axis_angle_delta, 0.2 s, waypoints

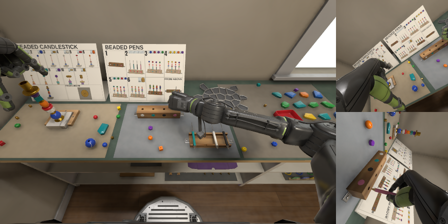R 547 -34 116, 86 4 -50, 0 100 8, 0, tips 15 38 125, 16 57 125, 7 45 63, -10 43 56, -22 42 51. L 339 320 367, 0 0 -100, -100 0 0, 72, tips 15 12 123, 16 -105 124, 6 -44 75, -10 -40 67, -21 -39 60. Base. Head 0 50. Camera 98 1 565, 64 0 -77, 0 -100 0

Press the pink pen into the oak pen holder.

right position: 0.0 -0.1 -1.2; thumb: 0.5 3.1 -1.4; index: 0.6 -2.8 -1.5; middle: 0.0 0.0 0.0; ring: 0.0 0.0 0.0; little: 0.0 0.0 0.0
left position: 0.0 0.0 0.0; gripper: 7.2; thumb: 0.0 0.0 0.0; index: 0.0 0.0 0.0; middle: 0.0 0.0 0.0; ring: 0.0 0.0 0.0; little: 0.1 0.0 0.1
base: 0.0 0.0 0.0
